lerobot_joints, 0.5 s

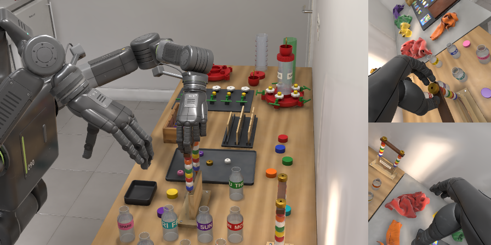R joints 134 58 -78 98 -87 103 -140, 436 -303 432, 0 0 -100, 100 0 0, 96, tips 15 -12 123, 21 106 124, 4 106 125, -13 107 122, -28 104 102. L joints 111 35 -89 87 124 -71 -38, 488 68 247, 0 2 -100, -2 100 2, 29, tips 15 -25 124, 24 -69 125, 6 -69 126, -10 -40 66, -22 -39 59. Torso joints 233. Base. Camera 745 -1080 914, -20 87 -46, 98 20 -5
{"right_j1.pos": 133.8, "right_j2.pos": 58.4, "right_j3.pos": -77.6, "right_j4.pos": 98.3, "right_j5.pos": -87.5, "right_j6.pos": 103.3, "right_j7.pos": -139.8, "right_grip.pos": 100, "right_thumb_x.pos": 15.0, "right_thumb_y.pos": -12.0, "right_thumb_z.pos": 123.1, "right_index_x.pos": 21.1, "right_index_y.pos": 105.6, "right_index_z.pos": 124.2, "right_middle_x.pos": 4.0, "right_middle_y.pos": 106.3, "right_middle_z.pos": 125.3, "right_ring_x.pos": -12.5, "right_ring_y.pos": 106.7, "right_ring_z.pos": 121.6, "right_little_x.pos": -28.1, "right_little_y.pos": 104.4, "right_little_z.pos": 102.2, "left_j1.pos": 111.4, "left_j2.pos": 35.2, "left_j3.pos": -89.2, "left_j4.pos": 87.1, "left_j5.pos": 124.1, "left_j6.pos": -71.2, "left_j7.pos": -37.6, "left_grip.pos": 30, "left_thumb_x.pos": 14.7, "left_thumb_y.pos": -24.9, "left_thumb_z.pos": 124.3, "left_index_x.pos": 23.7, "left_index_y.pos": -68.6, "left_index_z.pos": 125.4, "left_middle_x.pos": 6.1, "left_middle_y.pos": -69.2, "left_middle_z.pos": 125.6, "left_ring_x.pos": -9.8, "left_ring_y.pos": -40.3, "left_ring_z.pos": 66.1, "left_little_x.pos": -21.7, "left_little_y.pos": -38.9, "left_little_z.pos": 59.3, "t1.pos": 232.7, "forward.pos": 0.0, "left.pos": 0.0, "turn_left.pos": 0.0}

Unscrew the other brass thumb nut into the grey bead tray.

{"right_j1.pos": 133.6, "right_j2.pos": 58.6, "right_j3.pos": -77.6, "right_j4.pos": 98.7, "right_j5.pos": -87.4, "right_j6.pos": 103.1, "right_j7.pos": -139.6, "right_grip.pos": 100, "right_thumb_x.pos": 14.9, "right_thumb_y.pos": -12.0, "right_thumb_z.pos": 123.1, "right_index_x.pos": 21.1, "right_index_y.pos": 105.6, "right_index_z.pos": 124.2, "right_middle_x.pos": 3.9, "right_middle_y.pos": 106.3, "right_middle_z.pos": 125.3, "right_ring_x.pos": -12.6, "right_ring_y.pos": 106.7, "right_ring_z.pos": 121.6, "right_little_x.pos": -28.2, "right_little_y.pos": 104.3, "right_little_z.pos": 102.2, "left_j1.pos": 106.1, "left_j2.pos": 17.8, "left_j3.pos": -83.6, "left_j4.pos": 59.8, "left_j5.pos": 131.8, "left_j6.pos": -106.6, "left_j7.pos": -89.8, "left_grip.pos": 30, "left_thumb_x.pos": 14.9, "left_thumb_y.pos": -24.2, "left_thumb_z.pos": 124.3, "left_index_x.pos": 23.6, "left_index_y.pos": -68.6, "left_index_z.pos": 125.4, "left_middle_x.pos": 6.1, "left_middle_y.pos": -69.3, "left_middle_z.pos": 125.6, "left_ring_x.pos": -9.9, "left_ring_y.pos": -40.5, "left_ring_z.pos": 65.6, "left_little_x.pos": -20.9, "left_little_y.pos": -39.5, "left_little_z.pos": 59.5, "t1.pos": 234.8, "forward.pos": 0.0, "left.pos": 0.0, "turn_left.pos": 0.0}
